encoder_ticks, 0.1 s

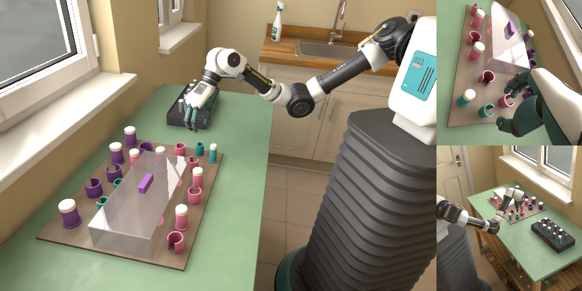R joints 39 17 87 37 -93 -29, 590 -285 125, 1 0 -100, 83 56 0, 44, tips 15 17 124, 24 76 126, 6 76 125, -10 41 66, -21 39 60. Torso joints 378. Base. Camera 785 559 616, -25 -80 -55, -96 27 5
2493,2247,3036,2470,992,1721,44,15,17,124,24,76,126,6,76,125,-10,41,66,-21,39,60,378,0,0,2048

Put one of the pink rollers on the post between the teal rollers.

2522,2159,2999,2415,980,1669,44,15,17,124,24,76,126,6,77,125,-10,41,66,-21,39,59,378,0,0,2048
